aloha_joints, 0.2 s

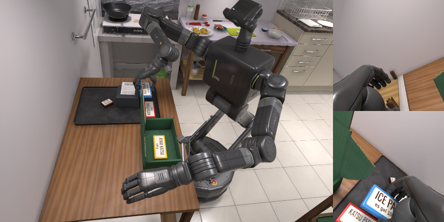R joints 125 50 -110 131 70 -92 109, 427 -216 155, 1 0 -100, 87 -50 1, 54, tips 15 12 125, 21 81 125, 4 81 125, -12 80 121, -27 78 109. L joints 77 27 -40 54 71 -49 -12, 760 209 176, 35 -32 -88, -84 32 -44, 55, tips 15 -12 124, 21 -82 125, 4 -82 125, -12 -83 122, -27 -84 109. Torso joints 235. Base. Camera 934 473 801, -52 -53 -68, -77 63 10
[1.335, 0.478, -0.700, 0.945, 1.247, -0.852, -0.215, 0.57, 0.015, -0.012, 0.124, 0.021, -0.082, 0.125, 0.004, -0.082, 0.125, -0.012, -0.083, 0.122, -0.027, -0.084, 0.109, 2.178, 0.873, -1.924, 2.289, 1.222, -1.606, 1.905, 0.56, 0.015, 0.012, 0.125, 0.021, 0.081, 0.125, 0.004, 0.081, 0.125, -0.012, 0.080, 0.121, -0.027, 0.078, 0.109, 0.235, 0.000, 0.000, 0.000]

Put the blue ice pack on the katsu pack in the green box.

[1.334, 0.478, -0.700, 0.945, 1.248, -0.851, -0.216, 0.57, 0.015, -0.011, 0.125, 0.021, -0.082, 0.125, 0.004, -0.081, 0.125, -0.012, -0.083, 0.122, -0.027, -0.084, 0.109, 2.164, 0.678, -1.892, 2.266, 1.291, -1.636, 2.066, 0.41, 0.015, 0.026, 0.123, 0.021, 0.073, 0.125, 0.004, 0.078, 0.124, -0.012, 0.078, 0.122, -0.027, 0.079, 0.109, 0.236, 0.000, 0.000, 0.000]
